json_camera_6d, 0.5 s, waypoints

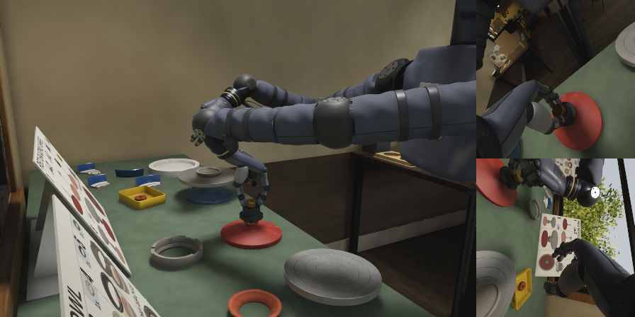R -114 -59 1149, -67 71 23, -16 17 -97, 53, tips 15 13 124, 24 81 125, 6 80 125, -10 40 66, -22 39 59. L 33 103 970, 0 97 24, -92 9 -37, 23, tips 15 -27 124, 24 -66 125, 6 -66 125, -10 -43 56, -22 -42 51. Base. Camera 434, 0 -97 -24
{"right": {"position": [-0.114, -0.059, 1.149], "rotation": [0.729, 0.685, 0.002, -0.155, 0.168, -0.973], "gripper": 0.053, "thumb": [0.015, 0.013, 0.124], "index": [0.024, 0.081, 0.125], "middle": [0.006, 0.080, 0.125], "ring": [-0.010, 0.040, 0.066], "little": [-0.022, 0.039, 0.059]}, "left": {"position": [0.033, 0.103, 0.970], "rotation": [0.382, 0.225, -0.896, -0.924, 0.094, -0.370], "gripper": 0.023, "thumb": [0.015, -0.027, 0.124], "index": [0.024, -0.066, 0.125], "middle": [0.006, -0.066, 0.125], "ring": [-0.010, -0.043, 0.056], "little": [-0.022, -0.042, 0.051]}, "base": [0.000, 0.000, 0.000]}

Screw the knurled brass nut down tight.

{"right": {"position": [-0.114, -0.059, 1.149], "rotation": [0.729, 0.685, 0.002, -0.156, 0.168, -0.973], "gripper": 0.053, "thumb": [0.015, 0.013, 0.124], "index": [0.024, 0.081, 0.125], "middle": [0.006, 0.080, 0.125], "ring": [-0.010, 0.040, 0.066], "little": [-0.021, 0.039, 0.059]}, "left": {"position": [0.033, 0.103, 0.971], "rotation": [0.940, 0.081, -0.331, -0.340, 0.225, -0.913], "gripper": 0.036, "thumb": [0.015, -0.021, 0.124], "index": [0.024, -0.072, 0.125], "middle": [0.006, -0.072, 0.125], "ring": [-0.010, -0.041, 0.062], "little": [-0.022, -0.042, 0.054]}, "base": [0.000, 0.000, 0.000]}
